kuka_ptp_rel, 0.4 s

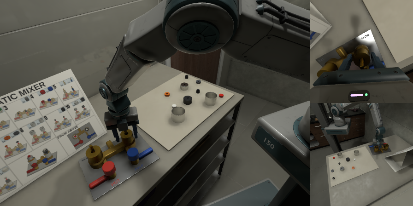R joints 15 62 -32 86 42 45 34, 535 -336 57, 0 0 -100, -99 13 0, 58. Torso joints 605. Base. Camera 542 142 571, -21 -76 -62, -94 32 -8

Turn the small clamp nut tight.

PTP_REL {A1 6.67, A2 -2.77, A3 10.53, A4 -0.07, A5 -12.57, A6 -3.64, A7 -38.81}
